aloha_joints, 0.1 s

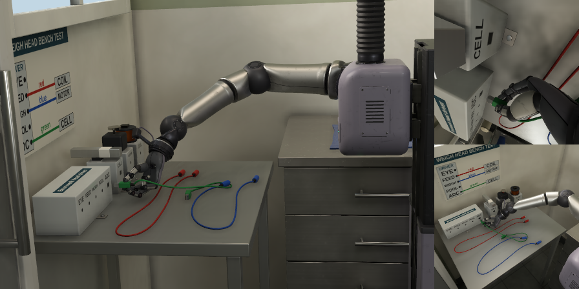R joints 94 18 65 71 -49 -22 150, 634 116 929, 49 87 -5, -8 -1 -100, 8, tips 13 27 104, 20 47 105, 6 49 105, -9 37 47. Torso joints 752. Base. Camera 151 1747 1418, 15 -96 -23, -99 -15 -5
[1.649, 0.315, 1.134, 1.240, -0.861, -0.389, 2.611, 0.10, 0.013, 0.027, 0.104, 0.020, 0.047, 0.105, 0.006, 0.049, 0.105, -0.009, 0.037, 0.047, 0.752, 0.000, 0.000, 0.000]

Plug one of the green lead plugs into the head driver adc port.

[1.642, 0.312, 1.142, 1.225, -0.858, -0.398, 2.601, 0.00, 0.016, 0.045, 0.098, 0.018, 0.035, 0.101, 0.005, 0.042, 0.102, -0.009, 0.036, 0.047, 0.752, 0.000, 0.000, 0.000]
